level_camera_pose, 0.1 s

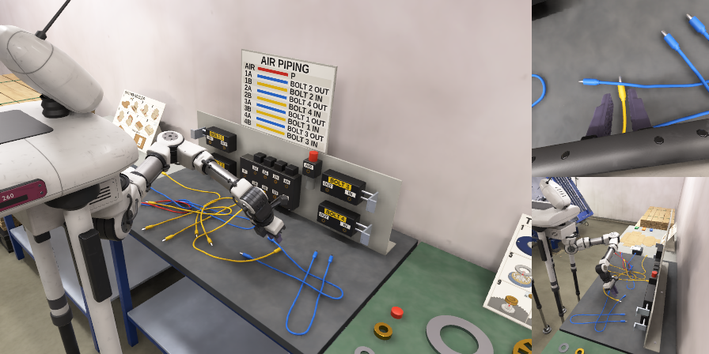R 61 781 1074, 33 87 37, 74 1 -67, 23. Base. Camera 1705, 2 46 89, 100 -4 0
R515695518533587537574501433023 B500500500

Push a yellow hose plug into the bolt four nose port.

R515696519533587537574501432023
